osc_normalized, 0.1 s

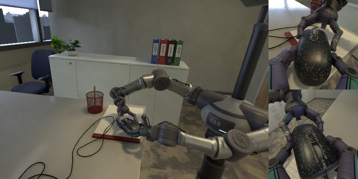R 430 -239 81, 26 90 -36, 96 -28 1, 59, tips 0 -40 95, 8 26 96, -8 34 97. L 426 -202 77, 7 -93 -37, -99 -10 6, 54, tips 0 33 96, 8 -30 97, -8 -33 97. Camera 776 201 469, -59 -71 -38, -78 62 6

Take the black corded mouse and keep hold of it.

[0.000, 0.000, 0.000, 0.000, 0.000, 0.000, -0.49, 0.000, -0.008, 0.000, 0.000, 0.014, 0.000, 0.000, 0.015, 0.000, 0.000, 0.000, 0.000, 0.000, 0.000, 0.000, 0.06, 0.000, 0.000, 0.000, 0.000, 0.000, 0.000, 0.000, 0.000, 0.000]
